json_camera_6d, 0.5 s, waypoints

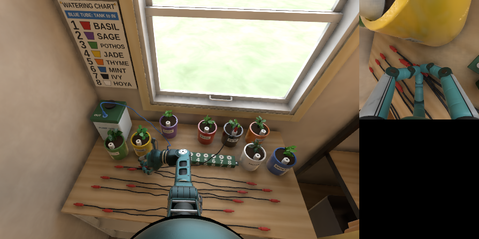R -182 235 886, -63 44 64, 76 52 39, 2, tips 0 -5 147, 9 5 151, -11 7 151. Base. Head 6 48. Camera 838, 0 -66 -75
{"arm": {"position": [-0.182, 0.235, 0.886], "rotation": [0.161, -0.733, 0.661, 0.757, 0.521, 0.394], "gripper": 0.002, "thumb": [0.000, -0.005, 0.147], "index": [0.009, 0.005, 0.151], "middle": [-0.011, 0.007, 0.151]}, "base": [0.000, 0.000, 0.000], "head": [0.113, 0.845]}

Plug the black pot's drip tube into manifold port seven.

{"arm": {"position": [-0.165, 0.223, 0.827], "rotation": [0.087, -0.766, 0.637, 0.766, 0.460, 0.449], "gripper": 0.018, "thumb": [0.000, -0.004, 0.147], "index": [-0.022, -0.013, 0.124], "middle": [0.020, -0.012, 0.125]}, "base": [0.000, 0.000, 0.000], "head": [0.113, 0.845]}
